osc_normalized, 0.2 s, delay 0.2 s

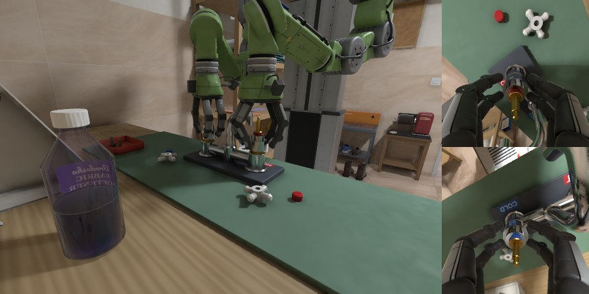R 488 -76 94, 0 0 -100, 40 92 0, 40, tips 18 -28 146, 18 28 146, -18 28 146, -18 -28 147. L 490 85 94, 0 0 -100, 79 -62 0, 40, tips 18 28 146, 18 -28 147, -18 -29 147, -18 29 147. Base. Camera 911 328 228, -73 -62 -30, -65 76 0

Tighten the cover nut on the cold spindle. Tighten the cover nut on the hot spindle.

[0.000, 0.001, 0.004, 0.001, 0.001, 0.704, 0.37, 0.000, 0.000, 0.000, 0.000, 0.000, 0.000, 0.000, 0.000, 0.000, 0.000, 0.000, 0.000, 0.002, 0.005, 0.001, -0.001, 0.000, 0.717, 0.36, 0.000, 0.000, 0.000, 0.000, 0.000, 0.000, 0.000, 0.000, 0.000, 0.000, 0.000, 0.000, 0.000, 0.000, 0.000]
